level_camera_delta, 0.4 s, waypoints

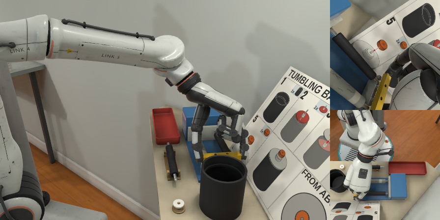R 144 415 592, 4 91 -41, 100 -1 9, 64, tips 21 8 177, 21 123 178, 9 64 89, -14 61 80, -31 59 72. Camera 487, 0 43 90, 100 1 0

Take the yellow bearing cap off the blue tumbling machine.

R499474507498497498485t501535497i502468497m500500500r500501499l501499501
